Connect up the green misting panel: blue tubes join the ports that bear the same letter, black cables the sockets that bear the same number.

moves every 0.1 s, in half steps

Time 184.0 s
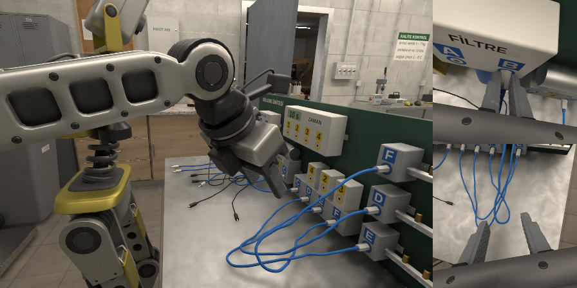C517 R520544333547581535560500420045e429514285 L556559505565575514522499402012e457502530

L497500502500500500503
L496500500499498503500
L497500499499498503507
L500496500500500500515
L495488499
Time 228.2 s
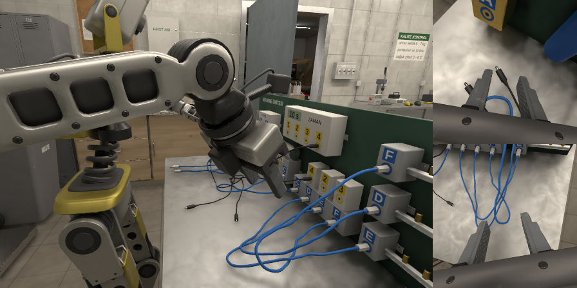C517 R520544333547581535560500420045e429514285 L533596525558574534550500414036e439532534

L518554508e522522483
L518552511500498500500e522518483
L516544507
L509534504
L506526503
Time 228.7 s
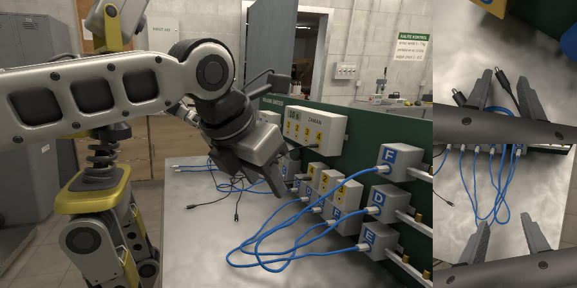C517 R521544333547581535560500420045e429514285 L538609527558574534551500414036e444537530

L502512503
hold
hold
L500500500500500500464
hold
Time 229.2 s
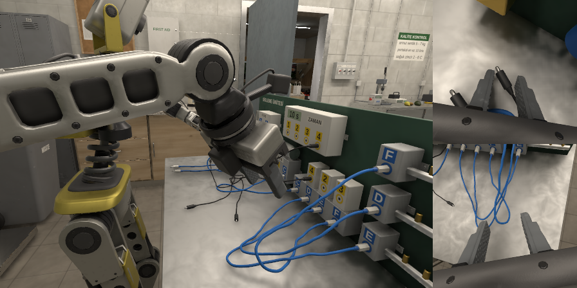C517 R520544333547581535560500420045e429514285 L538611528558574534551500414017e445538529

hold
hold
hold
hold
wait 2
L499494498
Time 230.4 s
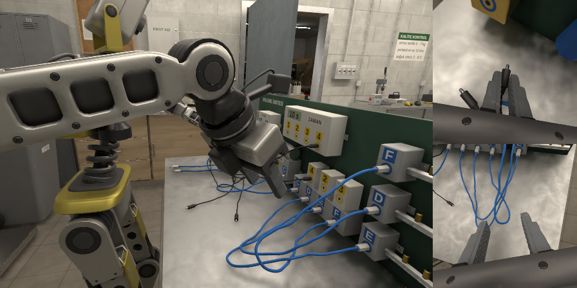C517 R521544333547581535560500420045e429514285 L533603528559574532549500413011e439533533

L423490523501522497500
L412498527501528497500
L423504518501526497500
L444502507501522497500
L455504498502520499500
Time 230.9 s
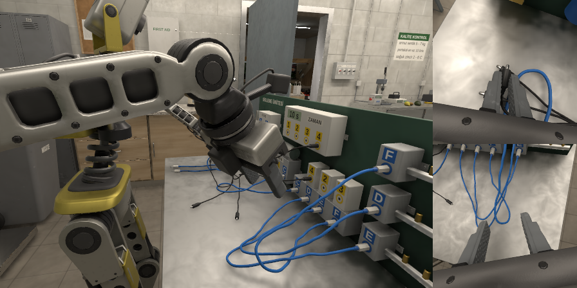C517 R520544333547581535560500420045e429514285 L514602532566572520529499404011e419524540

L455504498500520500500e451492503
L457502497499520498500e447498500
L462500494501518497500e456494500
L466498489501518497500e467492498
L467500487500520500500e467490498
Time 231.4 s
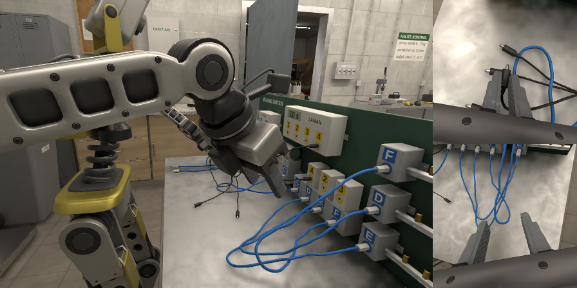C517 R521544333547581535560500420045e429514285 L504602530570571508512499401011e408521540

L467502487500520500500e471490498
L467502487499518498500e474486499
L467500482501518497500e478484498
L466500476501522497500e478486498
L467500470499524498500e478486498
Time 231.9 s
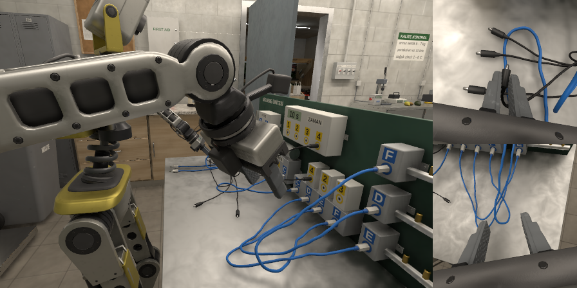C517 R520544333547581535560500420045e429514285 L495602526571570495493500400011e401518540

L466500469499524498500e481484499
L468498468501524497500e488484500
L463500447500530496500
L458500418497540495500
L464498412497538495500
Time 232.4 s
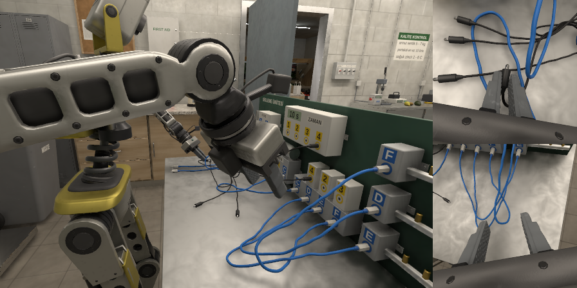C517 R521544333547581535560500420045e429514285 L486602512569567475466500406011e398514539

L481496426497530495500
L492496438498522497500
L498496444499518498500
L502496451497512499500
L507494459
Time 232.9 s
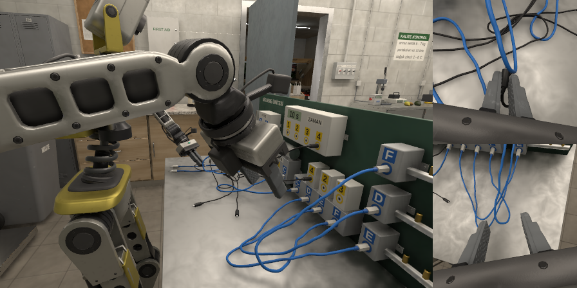C517 R520544333547581535560500420045e429514285 L483600495565565460448500415011e401515540

L510492462500504500500
L511492464500504500500e503520498
L515492462499504498500e498528497
L523488443e496554489
L544478424500498500500
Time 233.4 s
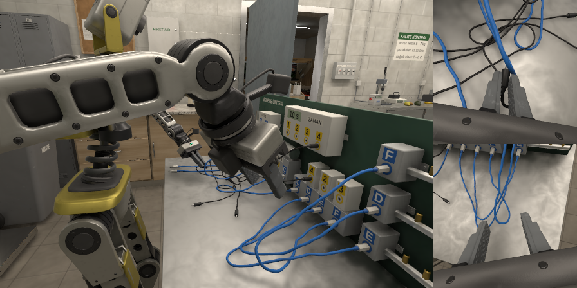C517 R520544333547581535560500420045e429514285 L487598484564564458445500416011e401523539

L559476422502488503500
L574474435502478503500
L586474453503466505500e544638427
L596472466505458509500e572628413
L587476478503460510500e582600414
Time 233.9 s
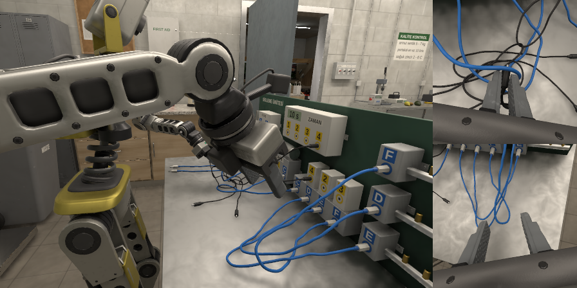C517 R520544333547581535560500420045e430514285 L508591468569568475466499406011e410557523

L567484485502466508500e577560438
L555488487501472506500e575532457
L557488486500474504500e597488496
L571494492501472506500e620452517
L588500501501468506500e625448505
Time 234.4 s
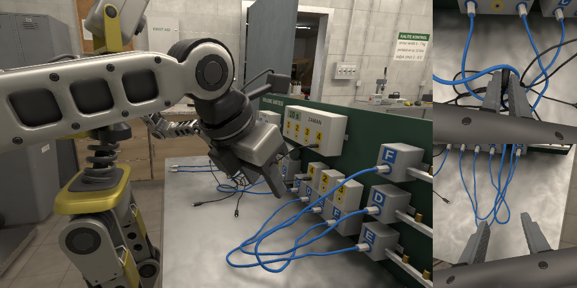C517 R520544333547581535560500420045e429514285 L526588465569573495493500400011e435561515

L594508504500468504500e610458483
L594518507499470503500e592468471
L583524513500476500500e571476467
L569530512500482500500e554482469
L556526510500488500500e538486474
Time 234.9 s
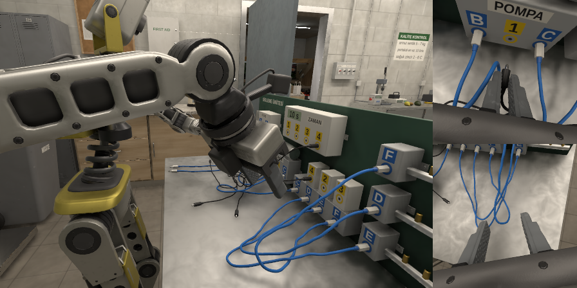C517 R521544333547581535560500420045e429514285 L549593467566574512518500402011e459553509

L546518508
L533510506
L524506505
L513502502
L505500501
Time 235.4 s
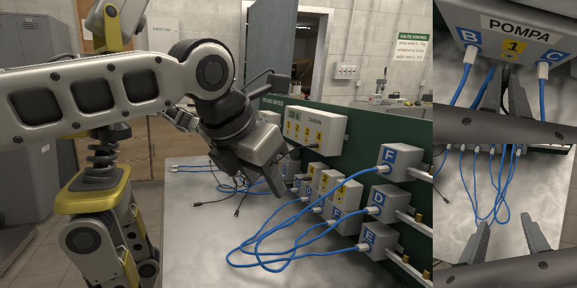C517 R521544333547581535560500420045e429514285 L557596469566574513520500402011e463551505

hold
hold
L507500501500498500500
L515500503
L518498504
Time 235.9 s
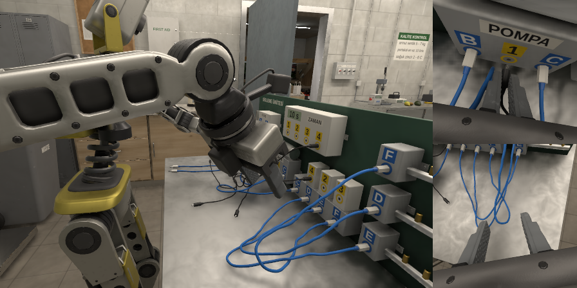C517 R520544333547581535560500420045e429514285 L559596469565574514521500402011e464551504

L518500504
L515500503
L515498503
hold
hold
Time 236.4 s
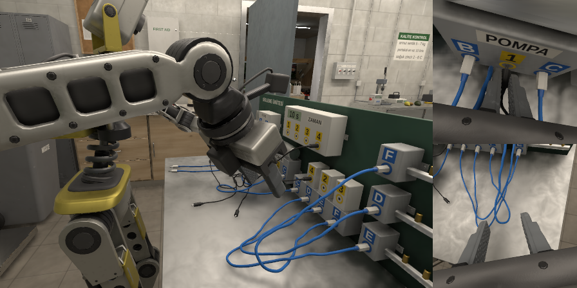C517 R520544333547581535560500420045e429514285 L561596469565575514521500402011e466550502

hold
L506502503
L508502502
L512500505501500497500
L517498506
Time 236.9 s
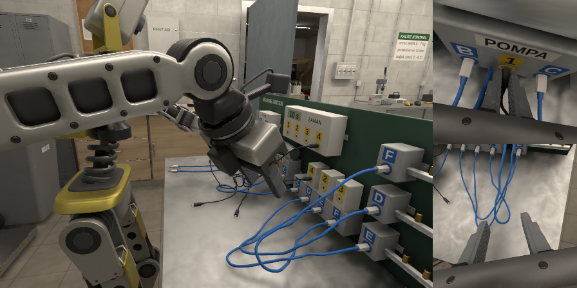C517 R520544333547581535560500420045e429514285 L562595469565575514521500402011e466550502

L520498507500500496500
L521496509501498495500
L524494509501498493500
L528492512
hold
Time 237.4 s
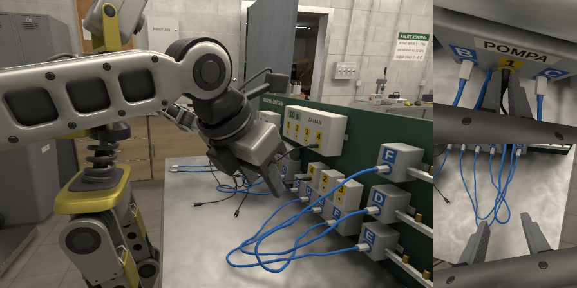C517 R520544333548580536560500420045e429514285 L563596470565575514521499402011e467550501

L528492512
hold
hold
hold
hold
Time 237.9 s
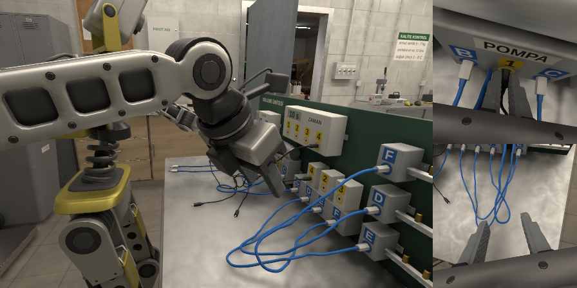C517 R520544333548580536560500420045e429514285 L563596470564575514521499402011e467550501

L521494509
L513496506501500495500
L504498502500500500500
L497500499
L495500499498500501500
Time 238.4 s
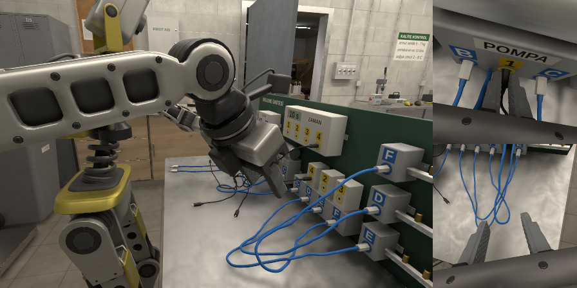C517 R521544333547581535560500420045e430514285 L563596470564575514521500402011e467550502

hold
hold
L500498500500500500500
hold
hold
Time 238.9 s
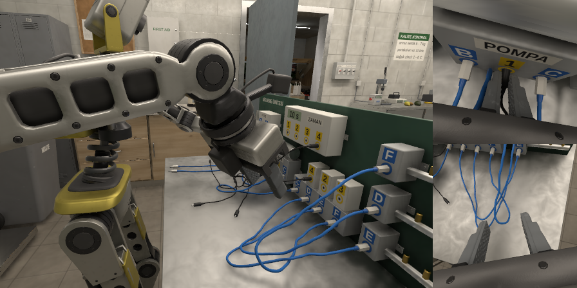C517 R521544333547581535560500420045e429514285 L563596470564575513521499402011e467550502

hold
L500500500
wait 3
L500500500500500500510
L497500499500500500504
L497502499500500500503
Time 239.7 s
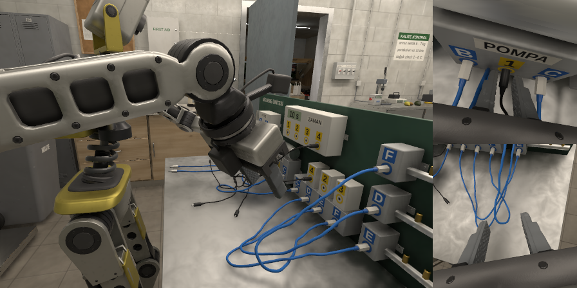C517 R520544333547581535560500420045e429514285 L562595469564575513521499402015e467550502

L498502501
L498498501500500500507
L492488498
L482478496
L467464494500502500500
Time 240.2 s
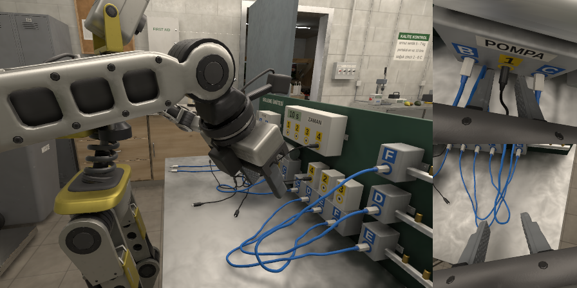C517 R521544333547581535560500420045e429514285 L560593469565575513521499402030e466550503

L451454491500504500500
L437444485501510497500
L426442483502516496500
L418440482501522495500
L415438480501524495500
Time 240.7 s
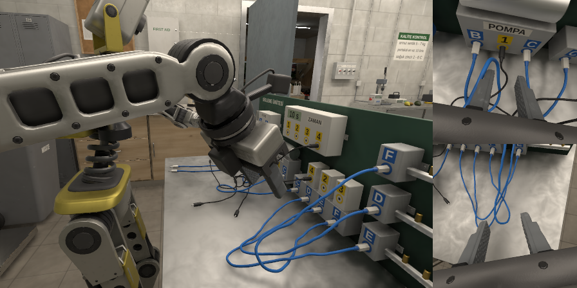C517 R521544333547581536560500420045e429514285 L543579465568573506510499400030e457548514

L419436479500528496500
L430436482501534497503
L449434488501544497500
L466432492499552498500
L469440499500558500500
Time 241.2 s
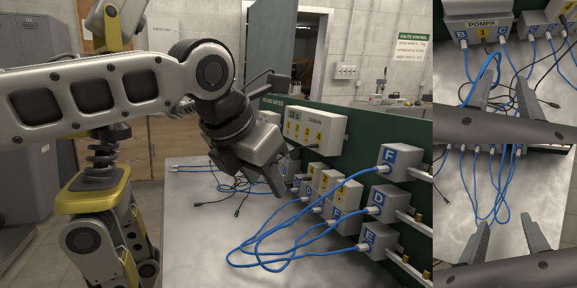C517 R520544333547581536560500420045e429514285 L526562461568571482475500403033e447538527

L466448505501562502500
L458464515501564502500
L447478523498562501503
L439490530498562501500
L432498534500562500500
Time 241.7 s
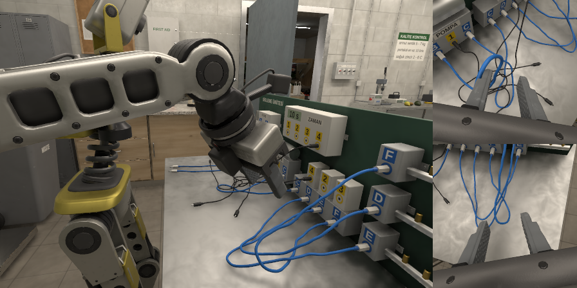C517 R520544333547581536560500420045e429514285 L513553465547572449427500432036e432525538

L430500535500562500500
L428500534500564500500
L427500537500564500500
L426502540501564502503
L428508539501562502500
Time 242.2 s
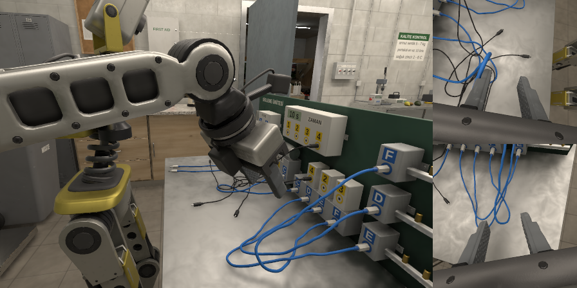C517 R520544333547581535560500420045e429514285 L494553475512572432401500483039e422520541

L433518536501562502500
L439534535501564502500
L444546532503564501500
L448556530502564499500e524518493
L452562529502562499503
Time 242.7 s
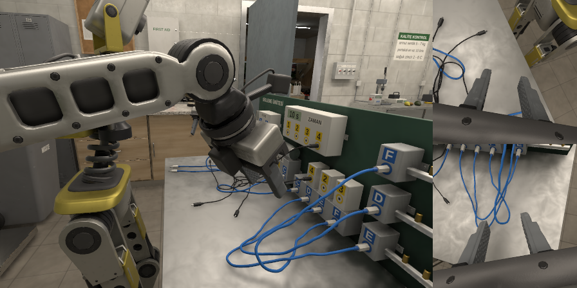C517 R521544333547581535560500420045e429514285 L478562483473573437408500539039e424523540

L455562530502562499500
L455562530502562499504
L456562532502562499500
L457562534502562499505
L459562533502562499500
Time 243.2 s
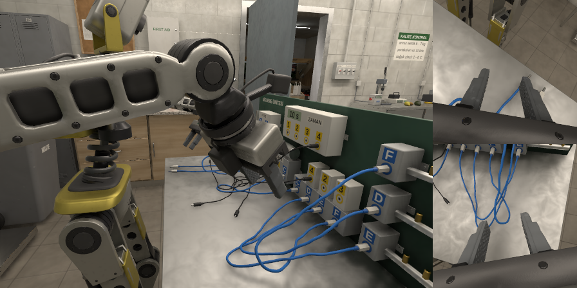C517 R520544333547581535560500420045e429513285 L466579492444574462444500583044e429530537

L459562533500562500500e517510493
L462558531500558500500e516504496
L470550528501550497500e514500497
L477536520501538497500e511496499
L485524513502524499500
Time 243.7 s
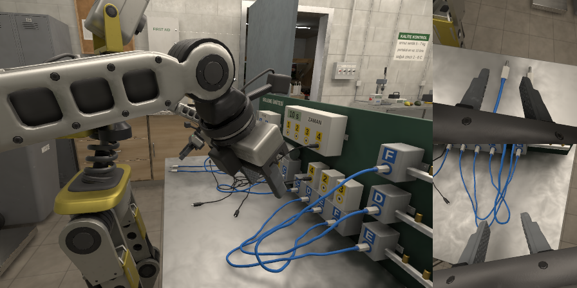C517 R520544333547581535560500420045e429514285 L457593499433574492489500599044e433531536

L492512507500512500500
hold
hold
hold
hold
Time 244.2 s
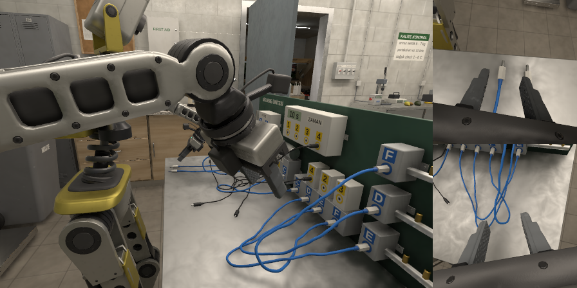C517 R520544333547581535560500420045e429514285 L456595500433574496495500600044e433531536

hold
hold
hold
hold
hold
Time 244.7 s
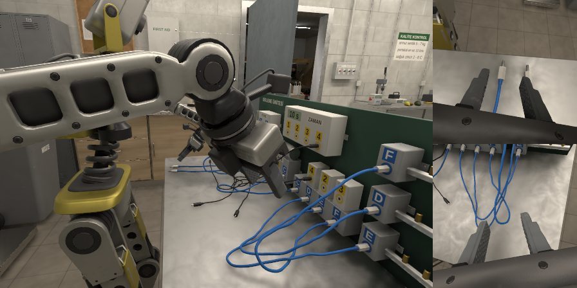C517 R520544333547581535560500420045e429514285 L456595500433574496495500600044e433531536

hold
hold
hold
L496510500500500500497
L490522499500498500488
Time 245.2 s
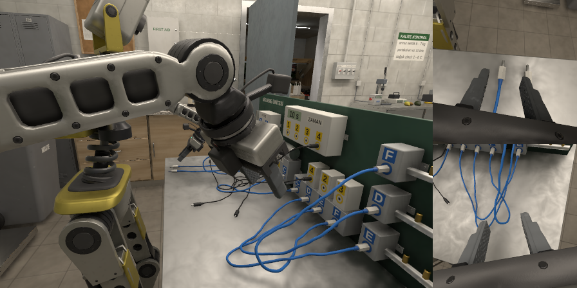C517 R520544333547581535560500420045e429514285 L456595500433574496495500600041e433531536

L482536496500496500500
L476546498502494499494
L476548498502494499500
L480544497
L487536498500498500500
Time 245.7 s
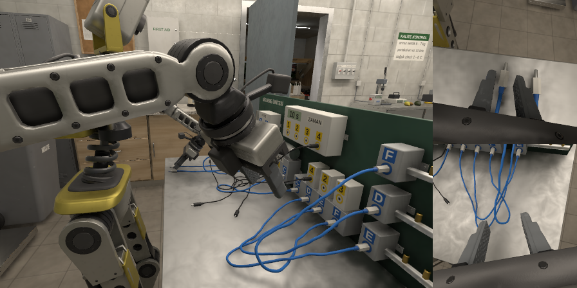C517 R520544333547581535560500420045e429514285 L450606499433574494490500600026e431534535

L493526499
L495518499
L497512499
hold
hold
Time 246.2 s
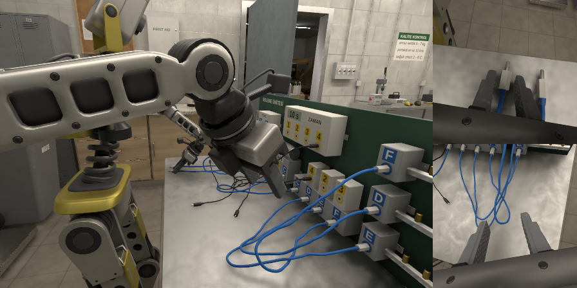C517 R520544333547581535560500420045e429514285 L449611499433574493490500599026e431536535

L500500500500500500473
hold
hold
hold
hold
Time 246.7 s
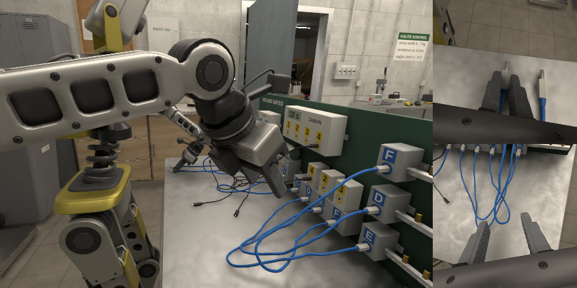C517 R520544333547581535560500420045e429514285 L449611499433574493490500599012e431536535

hold
hold
hold
L498500501
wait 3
L502490499
L504480500
L508466507500496500500
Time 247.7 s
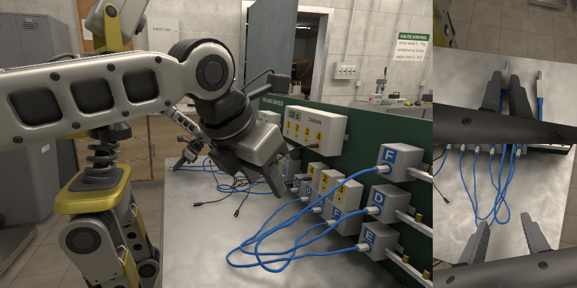C517 R520544333547581535560500420045e429514285 L449608499433574493490500599012e430535535

L510458513500490500500
L508460526498476501500
L508468534498464501500
L514472536499452503500
L519472529499444503500
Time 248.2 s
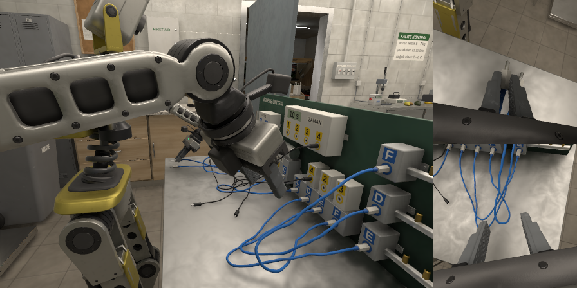C517 R520544333547581535560500420045e429514285 L452599507438573473460500592012e424528539

L527466515498440504500
L535458501498438501500
L540454493498438501500
L542452492498438501500
L546454492497438502500
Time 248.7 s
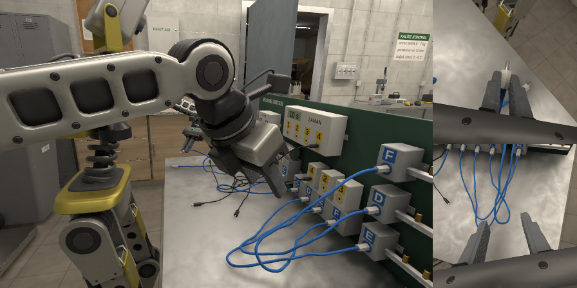C517 R520544333547581535560500420045e429514285 L462587507462572442416500555012e417521541

L549454493497440502500
L553456495498440501500
L557456495500438500500
L560456496499438498500
L560456496499438498500
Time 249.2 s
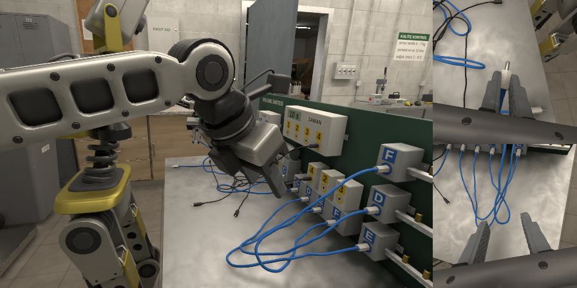C517 R520544333547581535560500420045e429514285 L477575506499571429400500501012e410513542

L561458498500438500500
L562458499500440500500
L564460503500440500500
L566462506500438500500
L569464509501438502500
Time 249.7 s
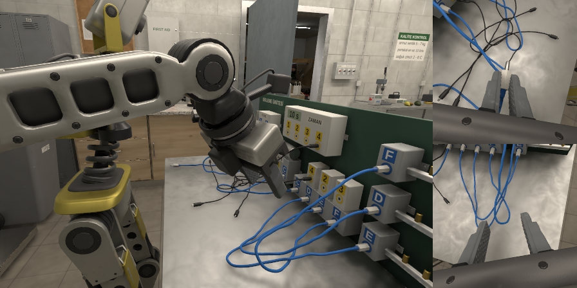C517 R520544333547581535560500420045e429514285 L494565506537571440415500447012e404507541

L571466512503438501500
L574470513503438501500
L573472516502438503500
L572472517500438504500
L571472519502438503500
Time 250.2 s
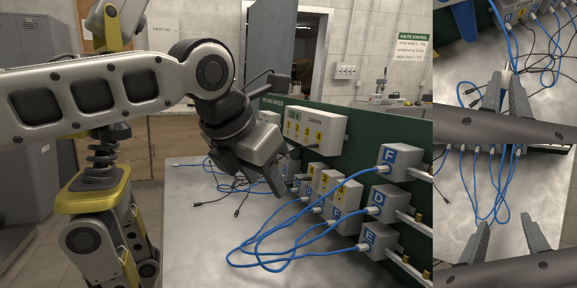C517 R520544333547581535560500420045e429514285 L513557510561573470456500410012e408510542

L572482521501438502500e554530502
L572492526501436502500
L572504530500438500500
L571512531500442500500
L566516527500454500500
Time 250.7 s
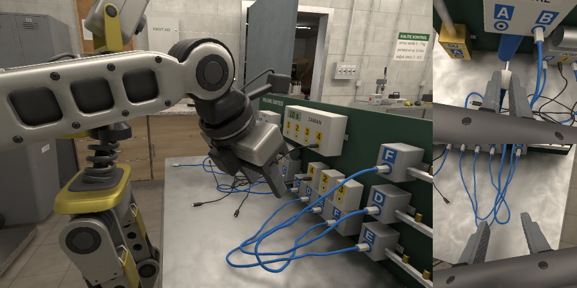C517 R520544333547581535560500420045e429514285 L533556517567574505508500400012e426519540

L561516523500466500500
L554516518500480500500
L544512512500490500500
L532506507
L521504504
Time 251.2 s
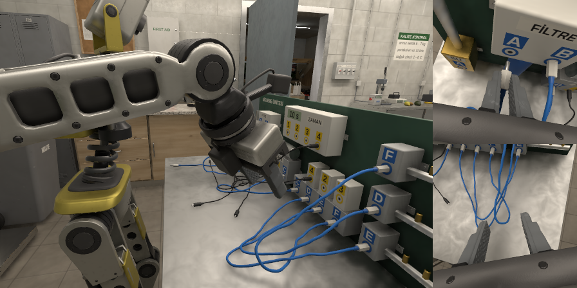C517 R521544333547581535560500420045e429514285 L544559521566574514521500402012e440525536

hold
hold
hold
L507502501
L515502503499502503500
L518502504
